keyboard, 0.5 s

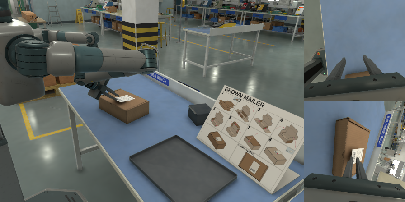R -200 562 1215, 52 66 54, 45 -75 48, 12. L -368 543 1483, 0 100 -1, 73 0 68, 70. Base. Camera 684, 1 43 90, 100 -1 0

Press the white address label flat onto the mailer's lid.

R> d22 f23 w22 k5 j5
